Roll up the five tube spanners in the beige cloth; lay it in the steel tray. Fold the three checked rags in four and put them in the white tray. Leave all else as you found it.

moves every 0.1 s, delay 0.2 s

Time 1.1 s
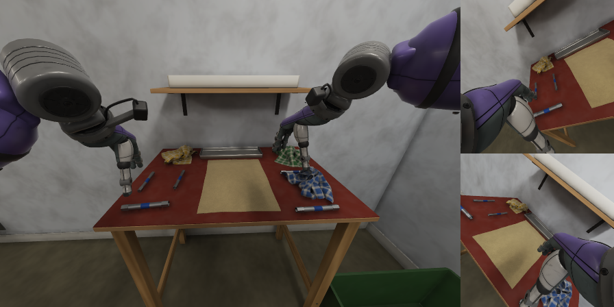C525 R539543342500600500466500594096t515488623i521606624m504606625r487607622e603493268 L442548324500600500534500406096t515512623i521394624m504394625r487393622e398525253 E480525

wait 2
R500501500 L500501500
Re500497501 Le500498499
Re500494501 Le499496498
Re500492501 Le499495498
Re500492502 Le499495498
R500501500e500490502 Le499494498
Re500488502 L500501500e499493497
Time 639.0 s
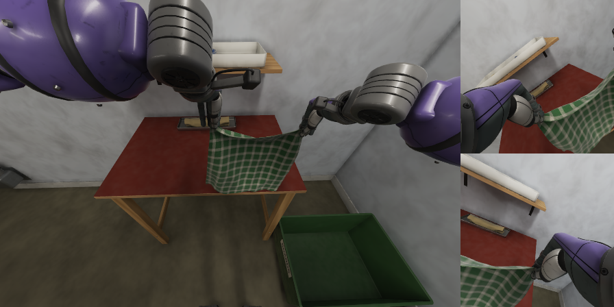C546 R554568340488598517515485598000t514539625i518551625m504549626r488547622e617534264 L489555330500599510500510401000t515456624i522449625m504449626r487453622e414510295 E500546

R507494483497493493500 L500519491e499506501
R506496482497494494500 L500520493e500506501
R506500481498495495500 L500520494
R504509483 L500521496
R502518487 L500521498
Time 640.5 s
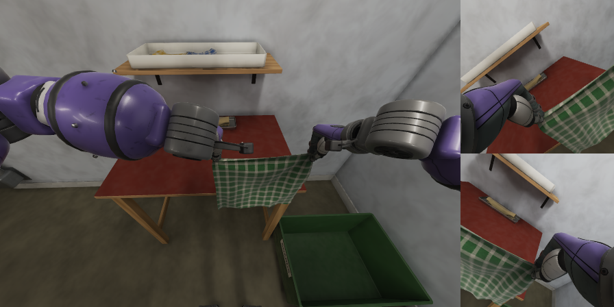C546 R558579326500599510500490599000t514539625i518550625m504549626r488547622e621534253 L489578324500600510500510400000t515456624i522449625m504449626r487453622e414523297 E500546

hold
L499500501
R501500501
hold
hold
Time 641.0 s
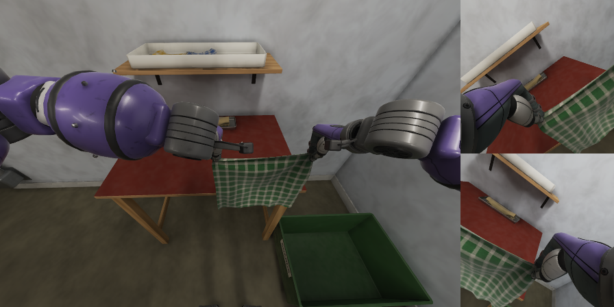C546 R558579326500599510500490599000t514539625i518550625m504549626r488547622e621534253 L489578324500600510500510400000t515456624i522449625m504449626r487453622e414523297 E500546

hold
hold
hold
hold
hold
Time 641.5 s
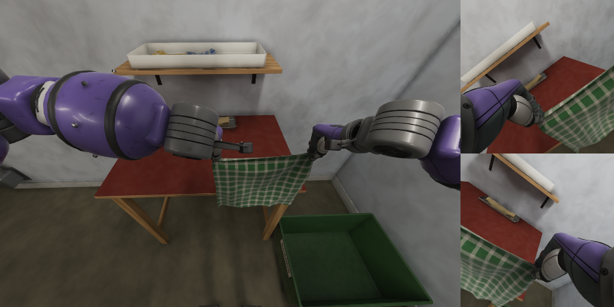C546 R559579326500599510500490599000t514539625i518550625m504549626r488547622e621534253 L489579324500600510500510400000t515456624i522449625m504449626r487453622e414523297 E500546

hold
hold
hold
hold
hold
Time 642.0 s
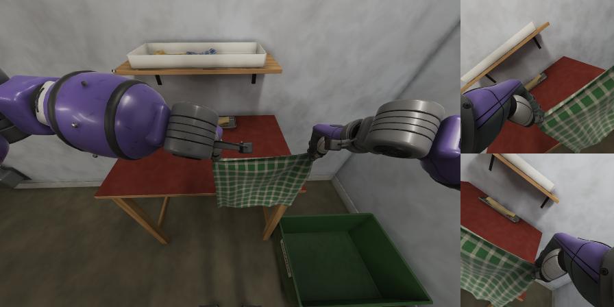C546 R559579326500599510500490599000t514539625i518550625m504549626r488547622e621534253 L489579324500600510500510400000t515456624i522449625m504449626r487453622e414523297 E500546

R500503506 L500503506
R500508513 L500508513501500500500e500502501
R499514521501499500500e495503513 L499514521e501505502
R499517527502499500500 L499517527502499500500e502509502
R500517530 L499518530502499500500e503511502
